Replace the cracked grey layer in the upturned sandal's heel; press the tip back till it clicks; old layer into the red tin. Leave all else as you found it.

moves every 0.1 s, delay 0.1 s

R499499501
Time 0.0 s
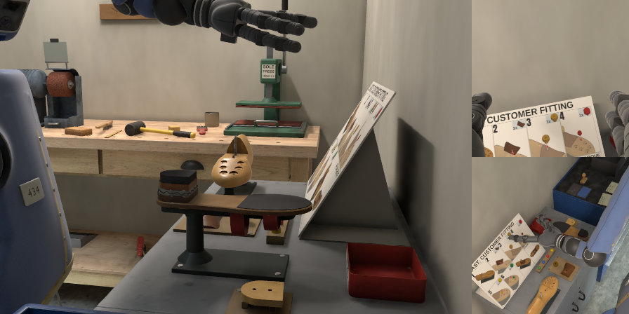C511 R526488494595518476472522406152t500408677i515590678m485590678e418409434

B497499500
B490497500
B481494500
B472490500
B464487499
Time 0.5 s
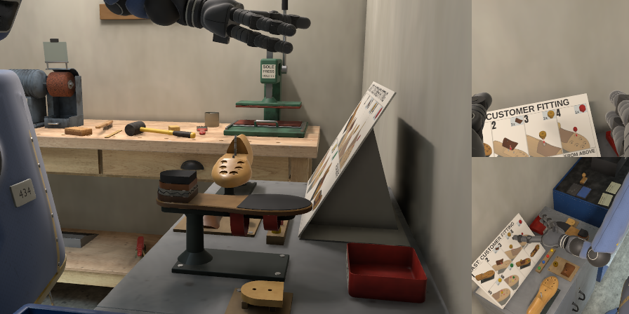C511 R521489492595518476472521406152t500408677i515590678m485590678e413409432

B456485499
B449483499
B443480500
B439479500
B437479499
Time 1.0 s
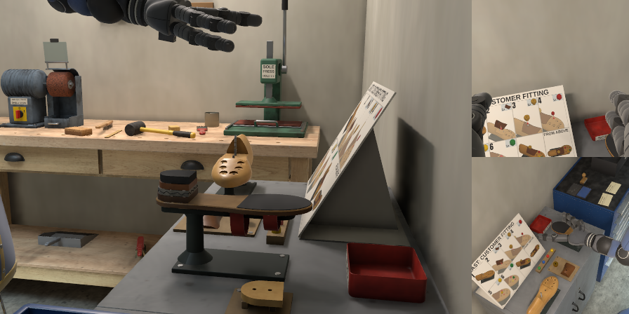C511 R494488481595518476472522406152t500408677i515590678m485590678e388409422

B437478499
B436478499
R499499501 B438479499
B442480499
B448482499
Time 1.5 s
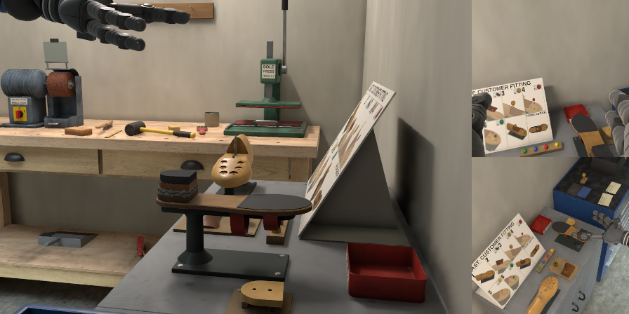C511 R456488466595518476472522406152t500408677i515590678m485590678e349409406

B454484499
B461487500
B469490500
B479493499
B488496500
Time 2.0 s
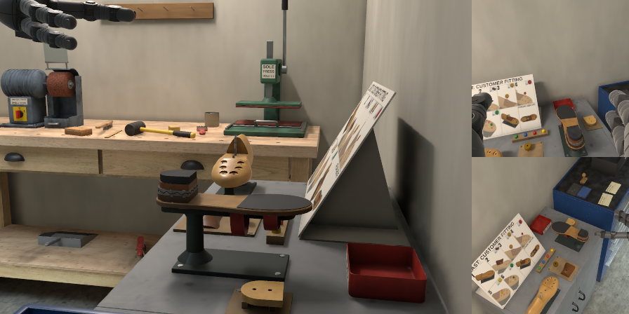C511 R437488458595518475472522407152t500408677i515590678m485590678e330409399

hold
hold
hold
hold
hold
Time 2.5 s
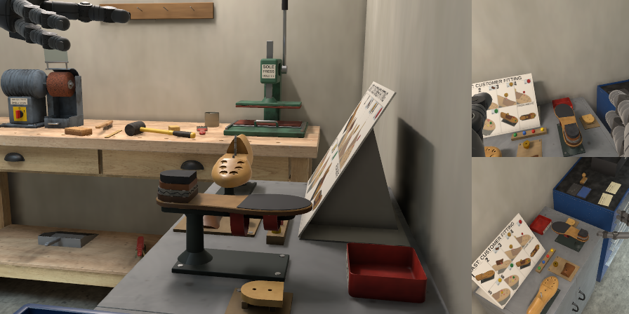C511 R437489458595518475472521407152t500408677i515590678m485590678e329409399

hold
hold
R502504499499499502500t500503500i500497500m500497500e494498500
R506509496498498505500t500512500i500489500m500489500e490497497
R512516492497497508500i500489500m500489500e505502484
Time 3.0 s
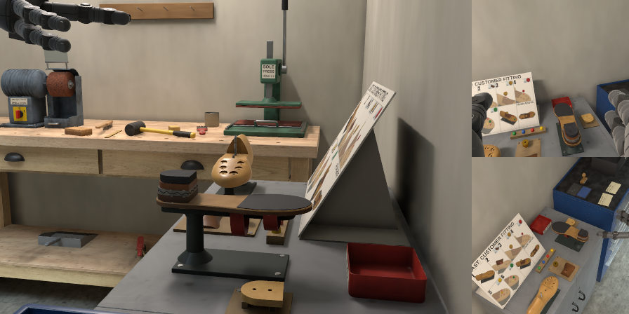C511 R438490457595520476472520406152t500411677i515588678m485588678e327409399

R519524488496496512500t500510499i500490499m500490499e532510464
R524530486495495515500t500507499i500490499m500490499e543515455
R524531486495494515500t500507500i500489500m500489500e538515458
R522529487494494514500t500506500i500488500m500488500
R521528487494494515500t500507500i500488500m500488500
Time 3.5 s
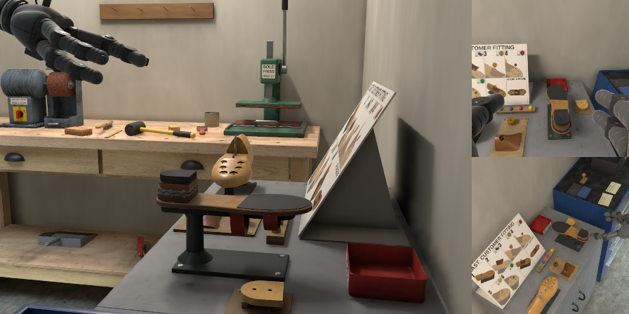C511 R450505450590540481477505403120t500426677i515569678m485569678e340413383

R522530487495494515500t500507500i500488500m500488500
R523531486495494515500t500508500i500488500m500488500e529519471
R523531486495494515500t500508500i500488500m500488500e527519476
R522530488495494515500t500509500i500488500m500488500
R521530489495495514500t500509500i500495500m500495500
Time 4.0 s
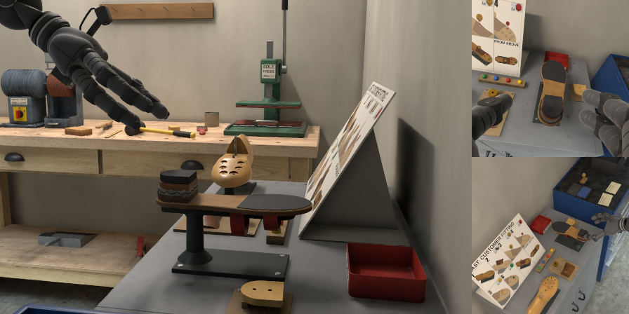C511 R464525442575564485490488401086t500439677i515548678m485548678e359425366

R520528490495495513500t500510500i500495500m500495500
R514521494496496509500t500509500
R507513497498498506500t500499500i500499500m500499500
R502505500499499503500t500506499i500493499m500493499
Rt500504500i500499500m500499500
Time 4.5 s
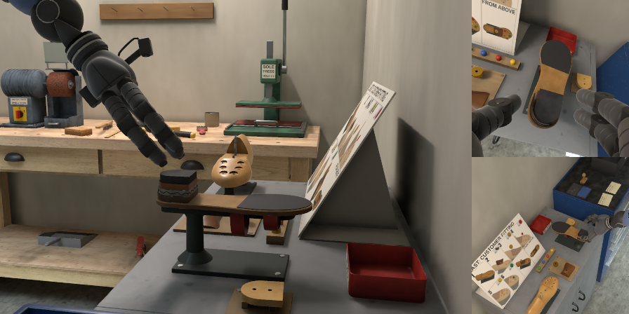C511 R471536438565574484498481402074t500448677i515544678m485544678e368431364

Rt500505500
Rt500504500i500499500m500499500
Rt500502500i500501500m500501500
hold
R498498501
R497497502
hold
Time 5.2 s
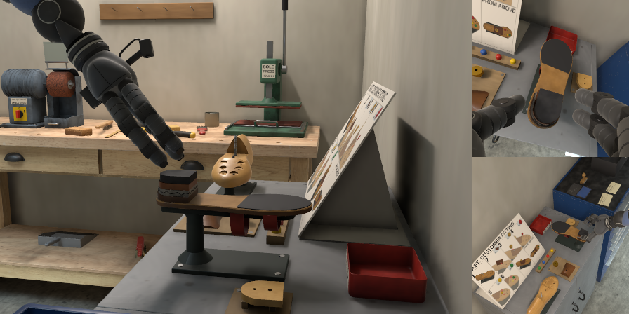C511 R471536438565574485498481402065t500455676i515543678m485543678e368431364

hold
hold
R501504500e503502500
R504509499e507505499
R505511499e517514493
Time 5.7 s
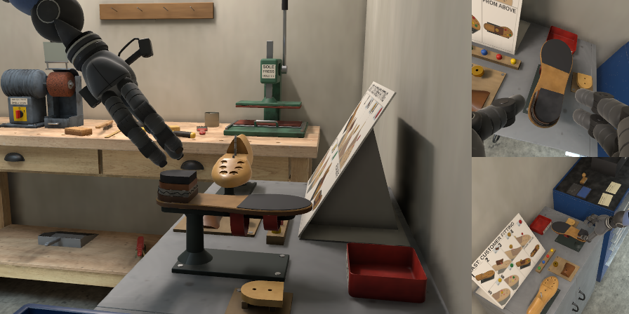C511 R471536438565574485498481402066t500455676i515543678m485543678e368431364

R505512500e523520487
R505512499e519517491
R504510500
R501504501
R499500501
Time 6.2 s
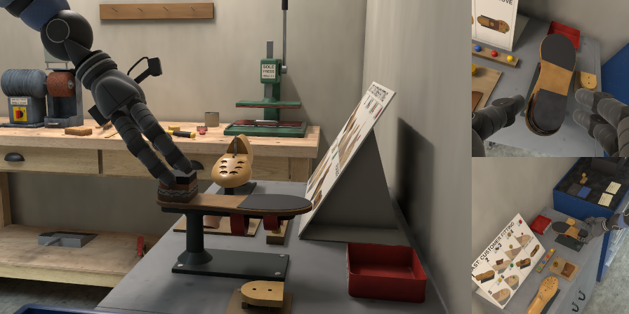C511 R474544437565574484498481402066t500455676i515543678m485543678e376438361

hold
hold
Rt500504500i500496500m500496500
Rt500512500i500488500m500488500
Rt500512500
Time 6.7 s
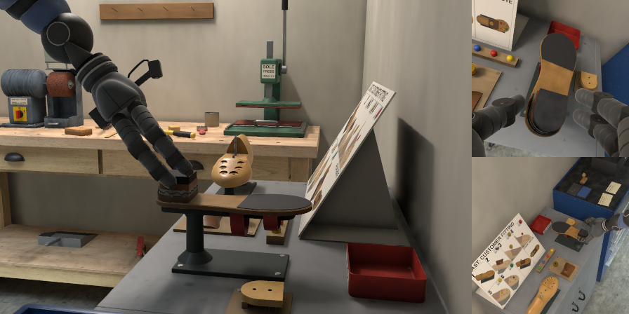C511 R474544437565574485498481402064t500455676i515542678m485542678e376438361

Rt500512500i500488500m500488500
Rt500512500i500488500m500488500
Rt500502500i500501500m500501500
Rt500509496i500496498m500493497
Rt500519492i500490495m500484494
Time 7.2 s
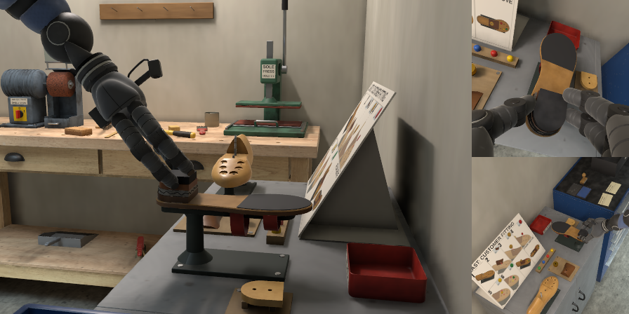C511 R474544437565574484498481402038t500469677i515527678m485531679e376438361

Rt500526490i500482494m500478493
Rt500524491i500487496
Rt500525491i500490498m500475493
Rt500525490m500474492
Rm500473492
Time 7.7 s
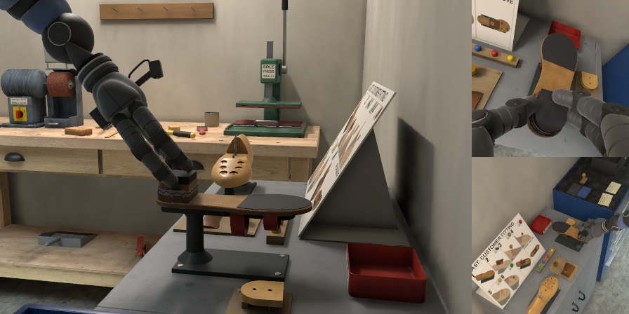C511 R474544438565574484498481402025t500473675i515511672m485531678e376438362

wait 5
R499497499
R499495499
R499494499
R498493499
R499494500t500523491m500471490
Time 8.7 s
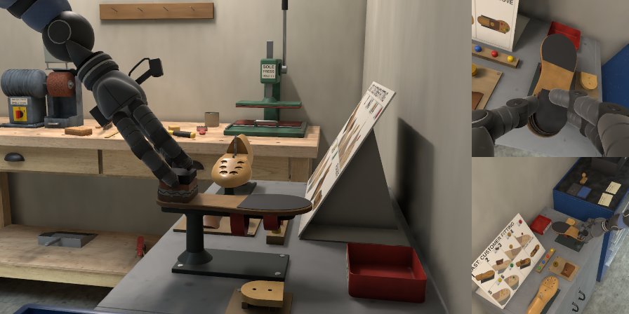C511 R474543438565574484498481402022t500474675i515507672m485531679e376437361

R499494501t500519493i500501500
R499494502t500513496i500505502m500474491
R499493502
R499490501t500508498i500508503m500479494
R499488501t500507498i500507502m500482495
